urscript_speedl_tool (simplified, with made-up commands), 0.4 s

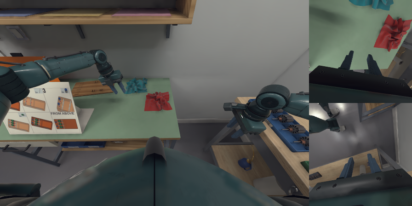R 350 425 218, -1 100 -1, 10 1 100, 41. L -208 410 466, 24 97 -1, 97 -24 -1, 41. Base. Head 0 48. Camera 577, 0 74 67, 100 0 0

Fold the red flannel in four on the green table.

right: speedl(in_tool([0.082, 0.069, 0.014, 0.00, 0.00, -0.11]), a=5)
right: rq_move(159)
left: speedl(in_tool([0.000, 0.037, 0.050, 0.10, -0.01, 0.50]), a=5)
left: rq_move(159)
set_base([-0.001, -0.001, 0.000])
set_head([0.00, 0.00])
